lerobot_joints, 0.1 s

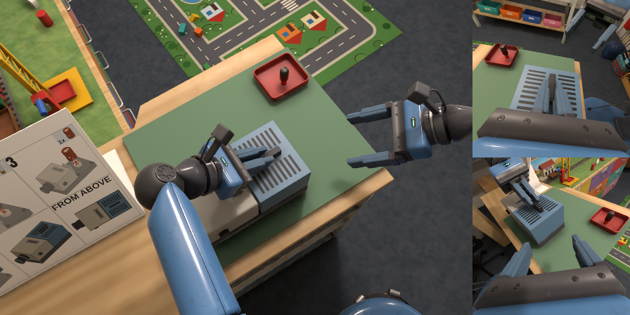R joints 28 -1 107 53 -85 112, 512 -247 166, 59 59 -55, 71 -70 0, 80. L joints -13 38 48 56 -83 89, 603 -95 155, -11 -82 -56, -99 14 -1, 14. Torso joints 659. Camera 391 70 807, 35 -18 -92, -63 -78 -8
{"right_j1.pos": 28.3, "right_j2.pos": -1.3, "right_j3.pos": 106.6, "right_j4.pos": 53.3, "right_j5.pos": -85.2, "right_j6.pos": 111.8, "right_grip.pos": 85, "left_j1.pos": -13.1, "left_j2.pos": 37.8, "left_j3.pos": 47.9, "left_j4.pos": 55.9, "left_j5.pos": -83.4, "left_j6.pos": 89.0, "left_grip.pos": 15, "t1.pos": 659.5}

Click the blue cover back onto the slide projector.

{"right_j1.pos": 28.3, "right_j2.pos": -1.4, "right_j3.pos": 106.9, "right_j4.pos": 53.3, "right_j5.pos": -85.3, "right_j6.pos": 112.0, "right_grip.pos": 85, "left_j1.pos": -13.2, "left_j2.pos": 36.9, "left_j3.pos": 50.6, "left_j4.pos": 55.3, "left_j5.pos": -84.3, "left_j6.pos": 90.8, "left_grip.pos": 0, "t1.pos": 658.7}
